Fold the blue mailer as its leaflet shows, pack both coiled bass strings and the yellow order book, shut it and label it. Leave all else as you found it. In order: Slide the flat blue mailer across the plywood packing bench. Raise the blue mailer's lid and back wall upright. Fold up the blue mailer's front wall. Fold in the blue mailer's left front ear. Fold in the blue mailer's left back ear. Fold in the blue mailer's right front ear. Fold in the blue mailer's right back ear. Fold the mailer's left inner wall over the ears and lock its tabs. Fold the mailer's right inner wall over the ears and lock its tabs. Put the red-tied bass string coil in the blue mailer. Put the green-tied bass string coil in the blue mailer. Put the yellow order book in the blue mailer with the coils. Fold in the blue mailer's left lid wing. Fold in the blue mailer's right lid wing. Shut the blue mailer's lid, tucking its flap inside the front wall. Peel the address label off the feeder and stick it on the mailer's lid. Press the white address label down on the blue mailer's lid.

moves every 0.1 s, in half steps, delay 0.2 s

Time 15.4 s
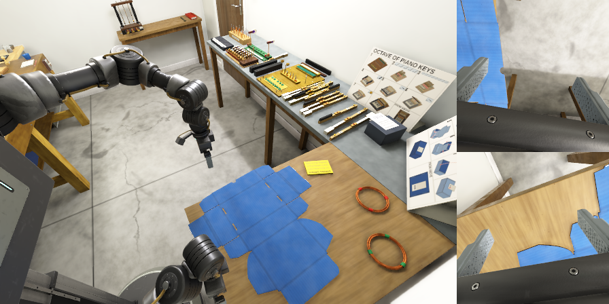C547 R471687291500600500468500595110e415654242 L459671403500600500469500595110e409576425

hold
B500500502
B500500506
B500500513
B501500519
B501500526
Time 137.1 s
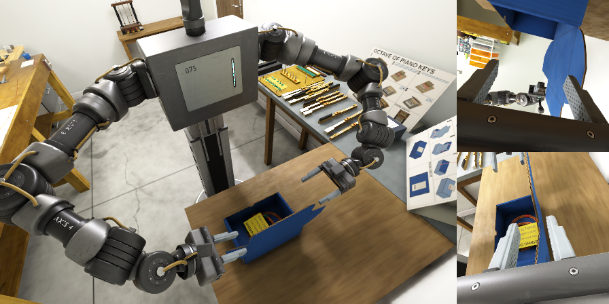C547 R495647304576550541542510410036e389587308 L556668348411528463540508409085e615615434

R547532526 L537510403
R545530528 L535510409
R539524521 L528510431
R529518517 L520506453
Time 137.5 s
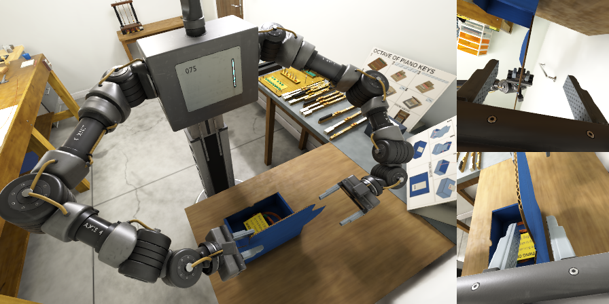C547 R505654309577549541542510410036e397592307 L565670329411525462541511409085e606616414

R516510509 L509504476500498498500
hold
hold
R498498502
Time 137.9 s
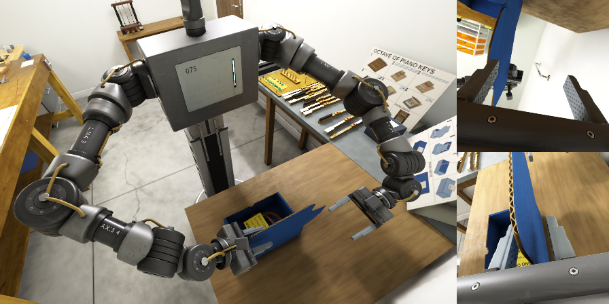C547 R509657311577549541542510410036e401595306 L568670323411526462542510410085e602616406

hold
hold
L500502498
R498498498 L500502498
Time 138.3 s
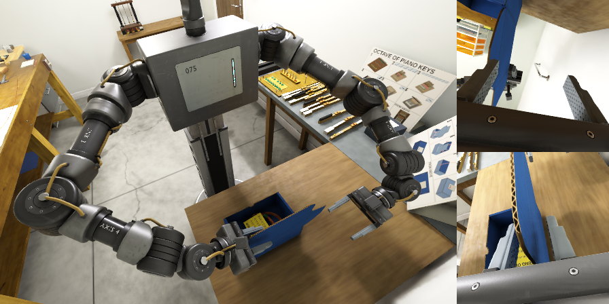C547 R509657311577549541542510410036e401595306 L568670323411526462542510410085e602616406

hold
hold
hold
R502502502500500502464 L500500500500500500487
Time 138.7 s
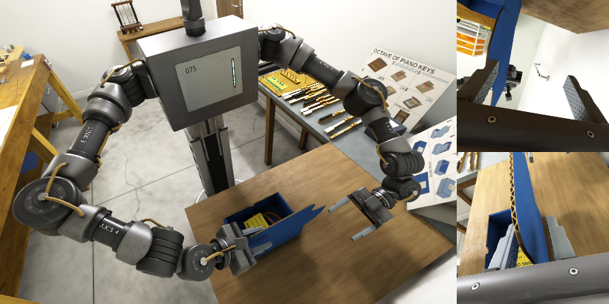C547 R509657310577549541542510410036e401594306 L568671322411526462542510410085e601616406

hold
R502502502502500502500
L498500500
L488500496
L474498495
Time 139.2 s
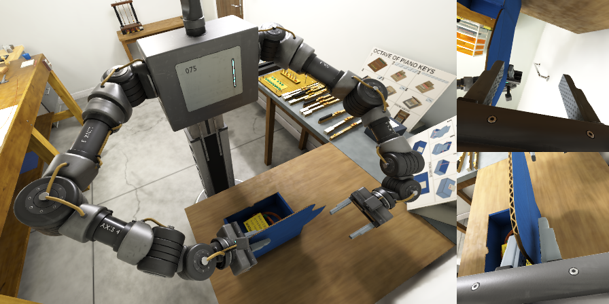C547 R509657311576550542542511410003e401594306 L568671322411526462542510410072e601616406

L464498507
L463496523502500502500
L465494537
L462492543
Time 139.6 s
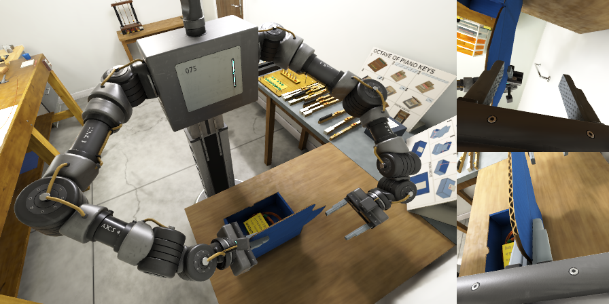C547 R509657311576550542542511410003e401594306 L562671323411526462542510410072e603617409

L455492536
L447492526
L440494512e504508514
L438496498500500500500
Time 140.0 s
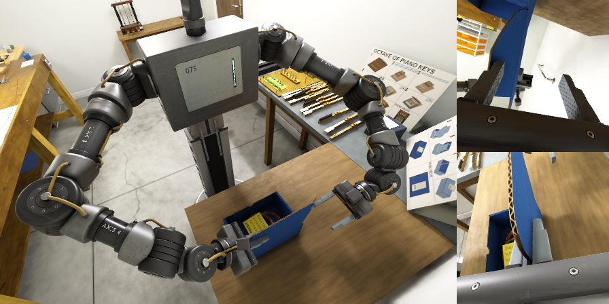C547 R509657311575550543543512411003e402594306 L554670330411526462542511410072e607620419

L443498484
L449498474
L461500473
L471502475
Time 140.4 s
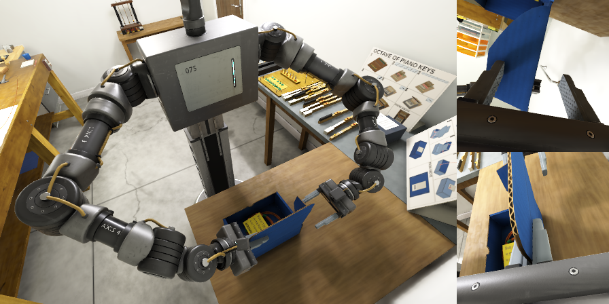C547 R509657311576550542543512410003e402594306 L542669329411526462542511410072e605621416

L485502483
hold
hold
hold
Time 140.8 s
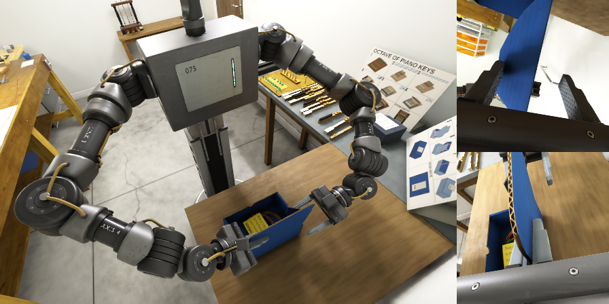C547 R509657311576550542542512410003e401594306 L537669325411526462542511410072e603622413

hold
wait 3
L496500498500500500460
L490500496500500500460
L480498493500500500460
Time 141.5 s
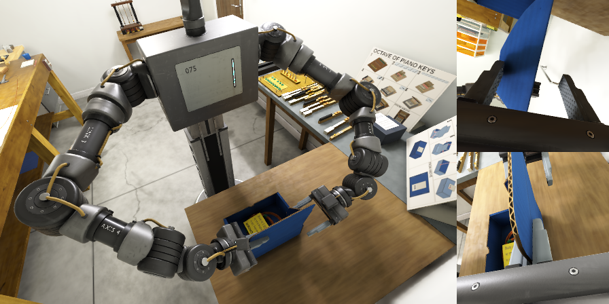C547 R509657311576550542542511410003e401594306 L537669325411526462542511410072e602623413

L476498493500500500460
L478498493500498500460
L484500495500498500461
L492500498
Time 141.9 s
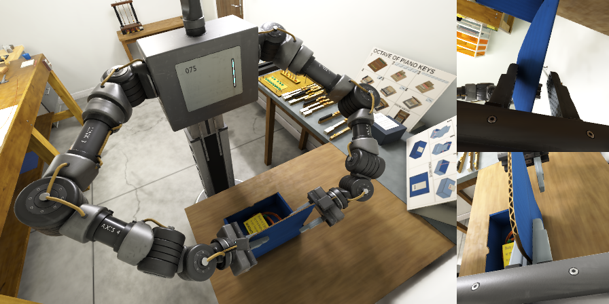C547 R509657311576550542542511410003e401594306 L533669324411526462542511410029e601623412

L498500498
hold
hold
hold
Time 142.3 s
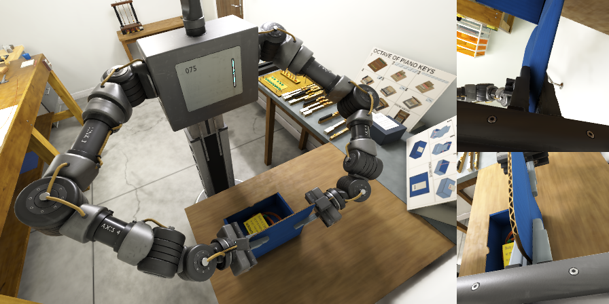C547 R509657311576550542542511410003e401594306 L532669324411525463541511410009e601624411

hold
R500500502500500500513
hold
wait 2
R494496496
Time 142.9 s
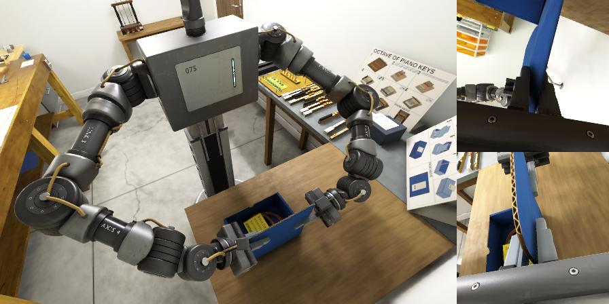C547 R509657311576550542542511410016e401594306 L532669323411525462542511410009e601624411

R482488489
R465476481
R445464472
R439458460
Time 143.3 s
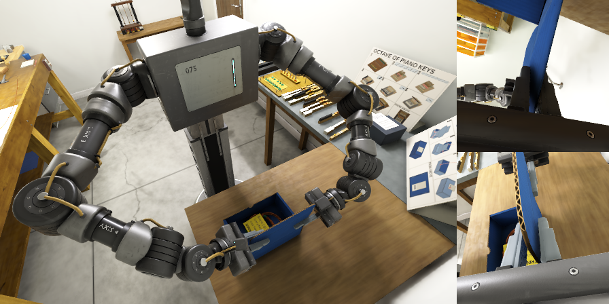C547 R507655310576550542542511410016e398593307 L532669323411525462542511410009e601624411

R444460448
R458486444500498496500
R474528451500492488500
R483564469501488478500
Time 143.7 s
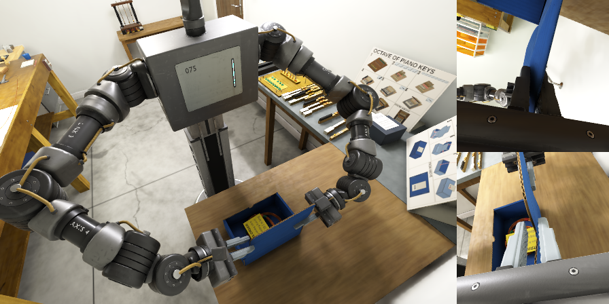C547 R495647300576550541542511410016e391588307 L532669323411525462542511410009e601624411

R480582489501486472500
R478576503501486474500
R482558507501490480500
R490532506498494488500
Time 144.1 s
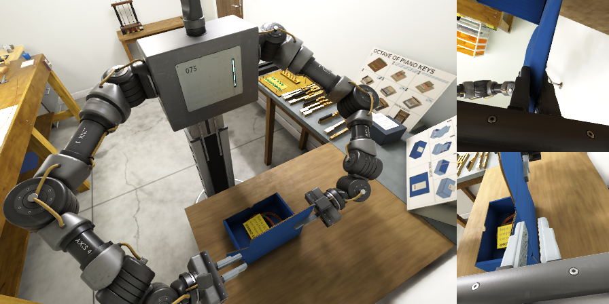C547 R491661295579537549551505414016e395601309 L532669323411525462542511410009e601624411

R496514504
R500502500500500498500
hold
hold
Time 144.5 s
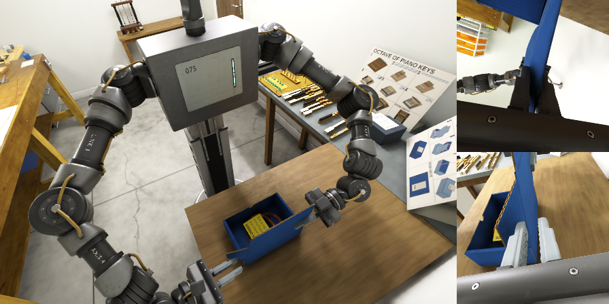C547 R489667296580532552554500416016e396606309 L532669323411525462542511410009e601624411

R490496510500502500484
R481494521500504500500
R479494533500512500500
R484494543500518500500
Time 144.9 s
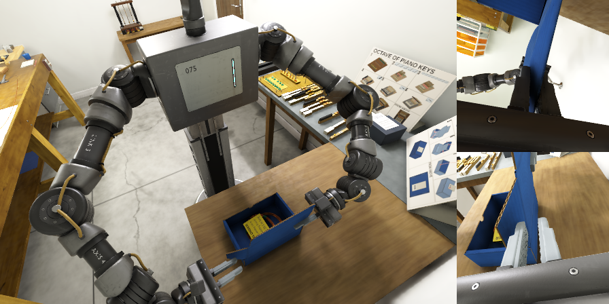C547 R488666297580531551553500416016e392606310 L532669323411525462542511410009e601624411

R492494550500522500500
R504494550500522500500
R520494549500522500500e465506515
R530494545500520500500
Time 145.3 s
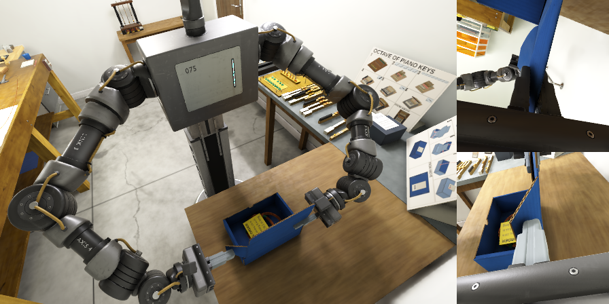C547 R485665306586531540542500409000e379606314 L531669324411525463541511409009e600624411

R535496537500516500500
R529498529500512500500 L500500498498496498500
R513504526 L496500508486496494500
R497510526502502500500 L489500518474496487500
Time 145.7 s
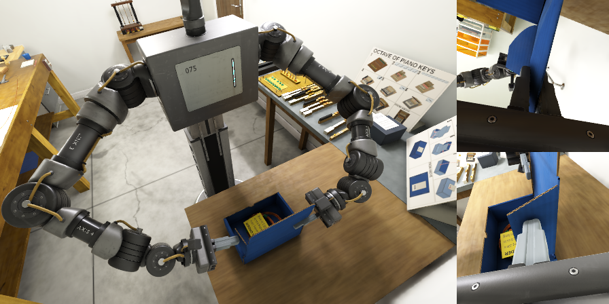C547 R491665314591532528529500404000e376608316 L532669324411525463541511409009e601623411

R489514528 L487502524469498485500
R487516528 L487502526469500485500
R487518528 L487504526469500485500
R489518526 L487506524469500485500
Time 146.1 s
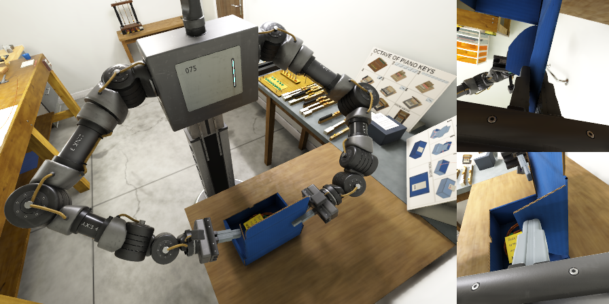C547 R490667319591532526527501404000e374610317 L530669327413526457542492410009e604625417

R489520524 L487508524469500485500
R489522524 L487510524469500485500
R491522522 L487512524469500485500
R491524522 L487514522469502485500
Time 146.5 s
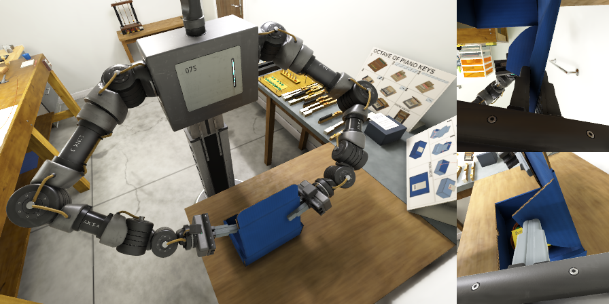C547 R488671324591532526527501404000e372612319 L528670332416525451540467415009e605627424

R491526520 L487516522467502485500e501510518
R491528518 L489518522469500485500
R493530516 L489518520469500485500
R496528514 L489520518469500485500
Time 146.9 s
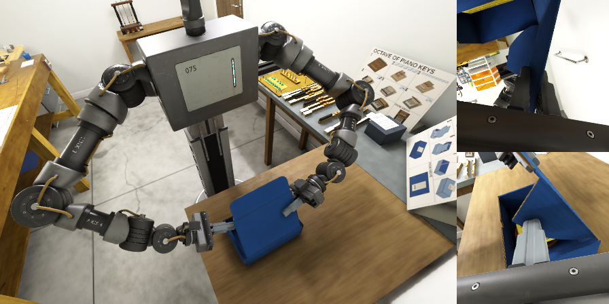C547 R486676329591532526527501404000e371615321 L525673336419522446535444425009e606629428

R496530512 L491522518469502485500
R496528510 L491520516471500485500
R498520506 L496514510482500491500
hold
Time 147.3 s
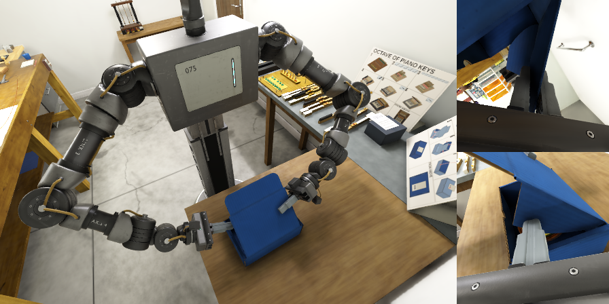C547 R484682331591532526528501404000e372619322 L524676340421518441527425440009e605633432

hold
hold
R488498494498498498500
R474494487498496500500
R473472485496494510500e482450487
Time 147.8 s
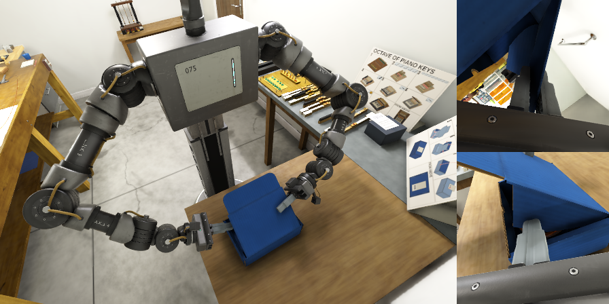C547 R484684332591531526528501404000e372619322 L523677341422517440525421444009e604634432

R480442487493492522500
R488416492489492532500
R496404500487492538500
R515406517485492541500
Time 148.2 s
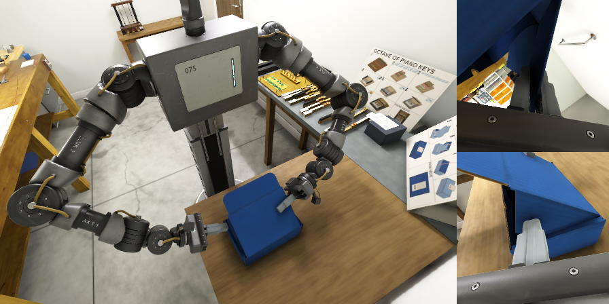C547 R479676329587541529532500405000e368606319 L523677341422517440526421444009e604634432

R535422531484492543500
R558448548482492543500 L500502500
R574470559483490539500e656428445
R580482565485490537500e682426458 Le500498500
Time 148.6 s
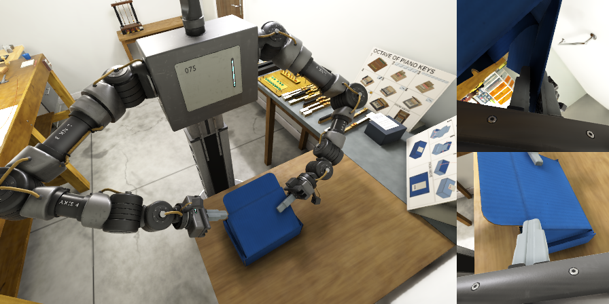C547 R483658333569567527537499407000e380588311 L523678341422517440526421444009e604634432

R576486563487492534500e685428478
R562496554489494524500
R546508546494498514500
R533520539
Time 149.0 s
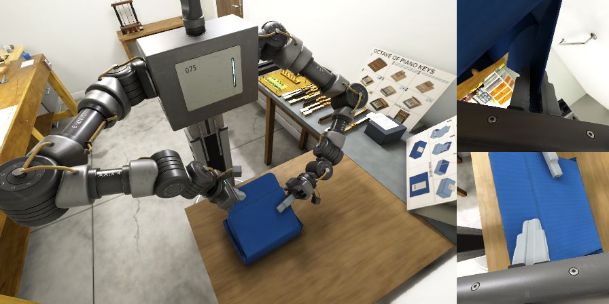C547 R499655346549584523543499410000e415575305 L523678341422517440525421444009e604634432

R523528537500504500500
R509536532502514496500
R499544528502524496500
R495550518502528494500
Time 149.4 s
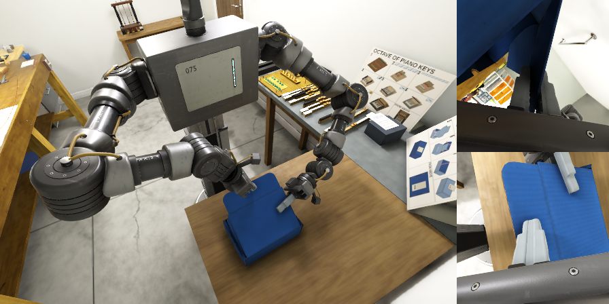C547 R505659354546586520541499409000e426579306 L523678341422517440525421444009e604634432

R498556508502530494500
R502558494502532494500
R507556482502534494500
R511548474502532494500
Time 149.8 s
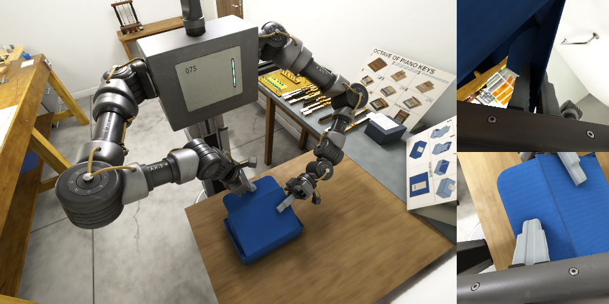C547 R505669357553584511522499402000e426591307 L523679341422518441523420445009e604634432

R509540472502526496500e496538508 L498494498500498504500
R505532484500516498500 L496496500496500502500
R498528494 L496502506490500500500
R496530502500502502500 L494508510486502496500
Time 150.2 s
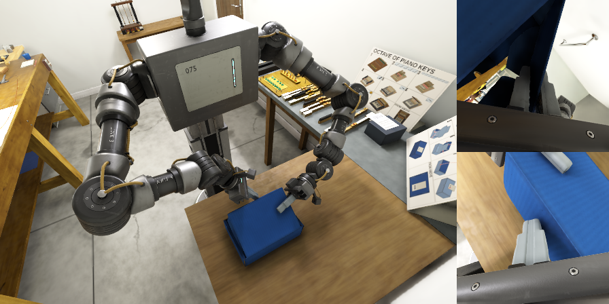C547 R507676352558581501502500400000e425599307 L523678341422518439524420445009e604634432

R496532502 L494512510482502493500
R496536504 L494514510480502491500
R496536502 L494514510478502491500
R498532500 L494514510482502493500
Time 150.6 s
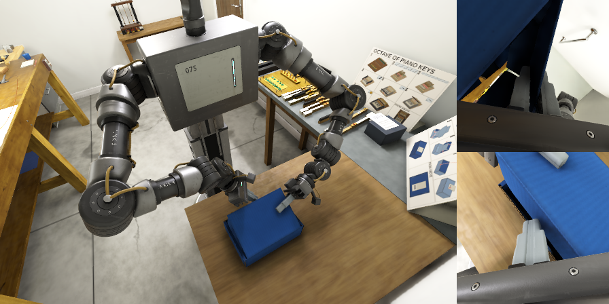C547 R506682354558582500501500400000e424604309 L523680342423515438520413455009e603636433

R498524498 L496510508486502496500
R498516496 L496506506492502498500
hold
hold
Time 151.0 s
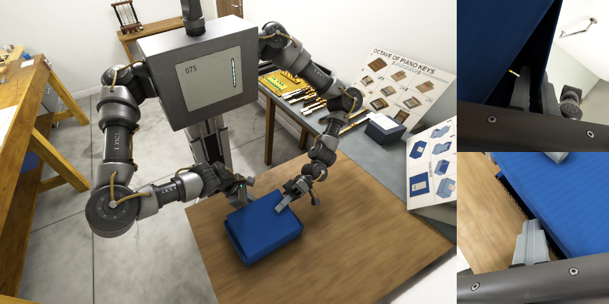C547 R506687355558582500501500400000e423609310 L522683343424512436515407466009e601639434

hold
R492496510
R487484520
R488450514
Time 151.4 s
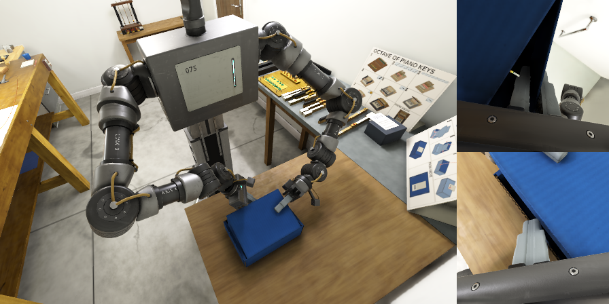C547 R505687355557582500501500400000e423609310 L522683343424511436514407466009e601639434

R490422496e515420482
R495418470500494500500e493406482
R502436450500486500500
R504476436500478500500
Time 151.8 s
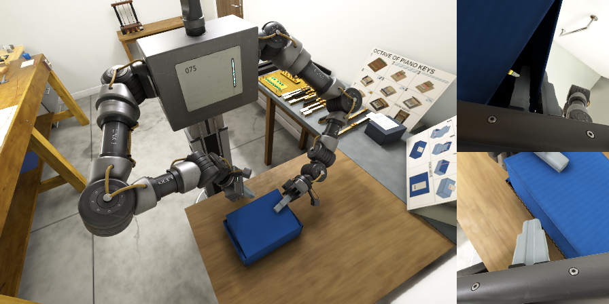C547 R504674355558582501502500400000e424596307 L522683343423511437515407466009e601638434

R504514436500474500500
R501532458500480500500
R500528486500490500500
R498516500500496500500
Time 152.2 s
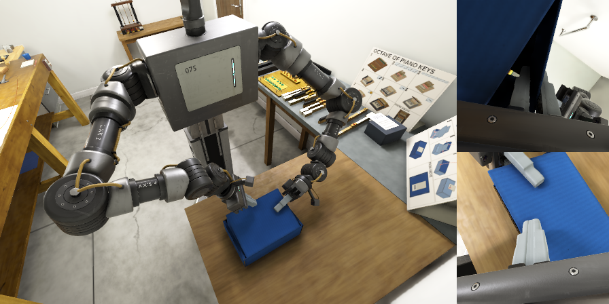C547 R504674343557582510517499401000e415594306 L522683343423511437515407466009e602638434

R500506502
hold
hold
R500500500 L500502502500500500515
hold
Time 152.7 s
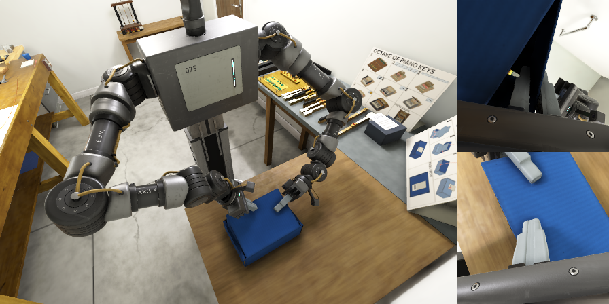C547 R504676343556582511519500402000e414596306 L522683343423511437515407466009e601638434

hold
L500500500
L502498500
L516498507
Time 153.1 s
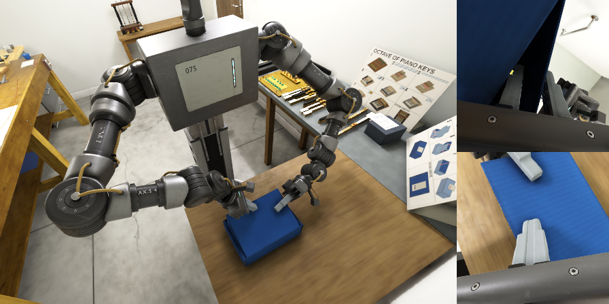C547 R504676343556582511519500402000e414596306 L522683343423511437514407466024e601639434

L533498515
L551498524500498502500
L565496530
L573496535500500502500e527472537
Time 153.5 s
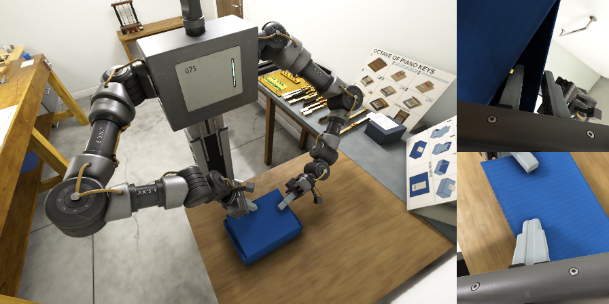C547 R504676343557582511519500402000e414596306 L528683346424511436515407466024e604637438

R500502502 L573496535502500504500e525472535
R498510504 L581492535510500506500e529466539
R496520508 L589486541518498509500e532458549
R496532512 L588484557514492502500e532450567
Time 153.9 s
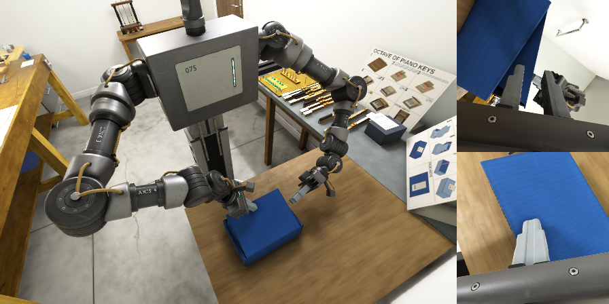C547 R504676343557582510519499402000e414596306 L543682353424511436518409463024e610631446

R496538512 L579488575508484494500e529446585
R496534510 L569492588501478484500
R496534508 L565494596497476480500
R496530506 L561494598493476478500
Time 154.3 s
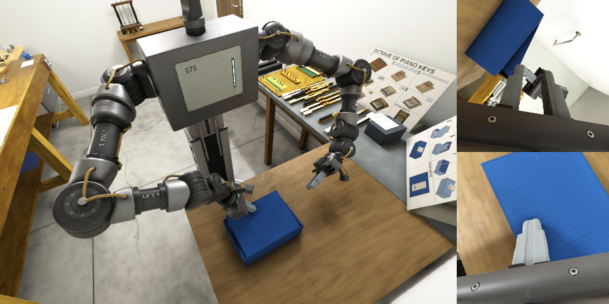C547 R503682345557582510519499402000e414602307 L561679368431518430519411459024e616619463

R498528504 L563494600493474478500
R498522504 L561492598493474478500
R498516502 L563492598495474478500
R500496500 L563494600495474478500
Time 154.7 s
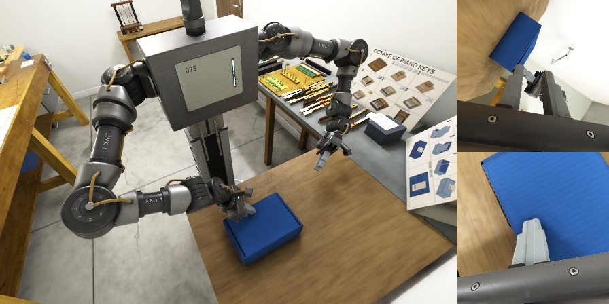C547 R503688346557582511519499402000e413606308 L573678388449524418511407466024e616608483

R500476498500502500500 L565494598493476478500
R504460492502514504500 L567496594493476480500
R508460488506528512500e540450489 L573498595495474484500
R515474484509542518500e566452494 L577500593496474488500
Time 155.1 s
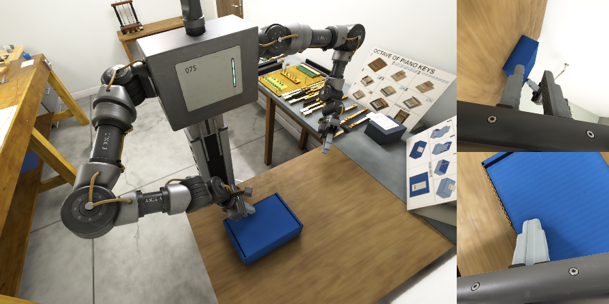C547 R503685346556582509515500401000e414604308 L587677409468528409501404471024e615597494

R517494481511552520500e576462501 L581504589498476492500
R517502479511558522500 L587506585500476494500
R513502478511558522500 L589508581500476496500
R513502478511558522500 L589510579500476498500
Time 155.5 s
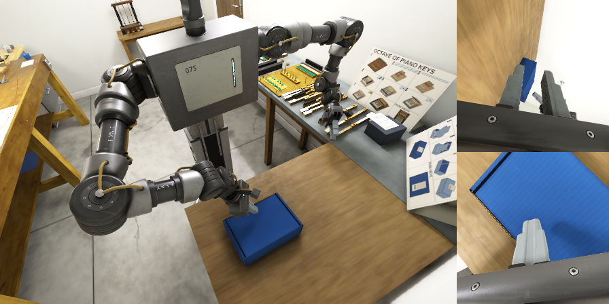C547 R506682342545589498481507402000e429595307 L604677428487529405499404471024e614594498

R513502480511556522500 L585510577502478500500
R510502486507544518500 L566508560500482500500
R506500490506530512500 L547506542500486500500e490520514
R502502492504522508500 L535506529500490500500e485512521
